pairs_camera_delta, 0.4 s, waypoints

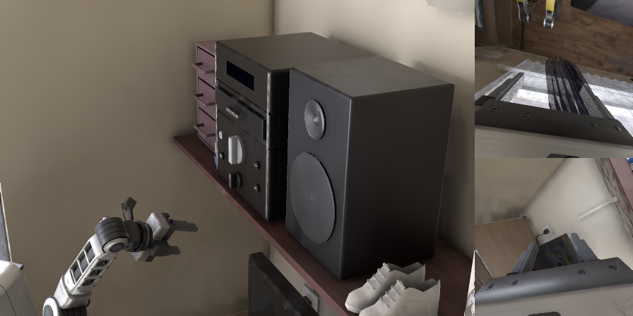R -127 190 1583, 66 13 74, 56 -74 -37, 66. L -762 266 1430, 0 92 38, -92 15 -36, 110. Camera 1208, 0 -93 -38

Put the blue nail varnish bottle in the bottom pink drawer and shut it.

R: position x=-52 y=-78 z=+70 rotation rx=-9.2 ry=+5.2 rz=-16.5 grip=-13 | L: position x=+0 y=+0 z=+0
